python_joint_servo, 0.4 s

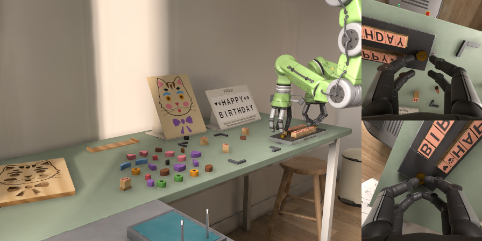R joints -14 -19 14 113 128 135 107, 345 -135 803, 2 -2 -100, 81 59 1, 9, tips 15 -13 144, 18 12 144, -18 5 142, -18 -5 141. L joints -16 -23 22 110 128 136 66, 347 125 817, 4 0 -100, -21 98 -1, 29, tips 18 22 147, 18 -22 147, -18 -22 146, -18 22 147. Torso joints 740. Base. Camera -472 1357 1170, 74 -63 -22, -65 -76 0
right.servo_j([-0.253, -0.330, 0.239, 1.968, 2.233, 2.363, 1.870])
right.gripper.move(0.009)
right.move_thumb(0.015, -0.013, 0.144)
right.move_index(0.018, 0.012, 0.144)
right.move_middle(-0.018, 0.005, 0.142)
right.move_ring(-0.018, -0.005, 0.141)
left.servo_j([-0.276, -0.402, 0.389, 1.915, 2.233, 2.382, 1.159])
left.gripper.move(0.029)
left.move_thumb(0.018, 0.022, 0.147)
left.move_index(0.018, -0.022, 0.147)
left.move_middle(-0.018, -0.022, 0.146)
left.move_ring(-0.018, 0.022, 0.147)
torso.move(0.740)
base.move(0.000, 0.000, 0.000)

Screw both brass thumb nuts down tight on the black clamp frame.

right.servo_j([-0.256, -0.325, 0.206, 1.970, 2.242, 2.333, 2.064])
right.gripper.move(0.000)
right.move_thumb(0.018, 0.008, 0.134)
right.move_index(0.018, -0.018, 0.127)
right.move_middle(-0.018, -0.016, 0.129)
right.move_ring(-0.018, 0.016, 0.129)
left.servo_j([-0.276, -0.401, 0.393, 1.913, 2.228, 2.388, 1.154])
left.move_thumb(0.019, 0.023, 0.146)
left.move_index(0.018, -0.023, 0.146)
left.move_middle(-0.018, -0.022, 0.147)
torso.move(0.739)
